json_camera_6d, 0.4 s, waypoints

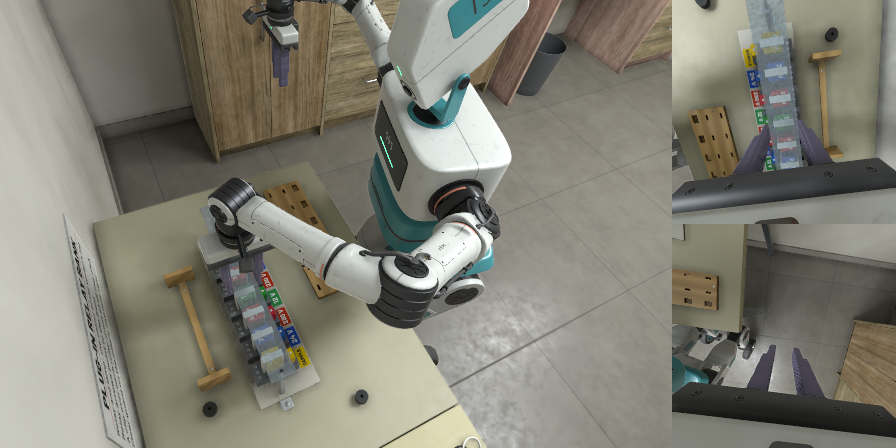R -155 -409 1244, -10 60 79, -45 -74 50, 31. L -191 119 918, -10 60 79, -88 31 -35, 49. Base. Camera 952, 10 -60 -80
{"right": {"position": [-0.155, -0.409, 1.244], "rotation": [-0.890, 0.307, -0.338, -0.446, -0.739, 0.504], "gripper": 0.031}, "left": {"position": [-0.191, 0.119, 0.918], "rotation": [0.457, 0.737, -0.498, -0.884, 0.312, -0.349], "gripper": 0.049}, "base": [0.000, 0.000, 0.000]}

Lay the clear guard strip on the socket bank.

{"right": {"position": [-0.155, -0.409, 1.244], "rotation": [-0.890, 0.306, -0.339, -0.446, -0.739, 0.504], "gripper": 0.031}, "left": {"position": [-0.192, 0.122, 0.923], "rotation": [0.457, 0.737, -0.498, -0.884, 0.314, -0.346], "gripper": 0.039}, "base": [0.000, 0.000, 0.000]}
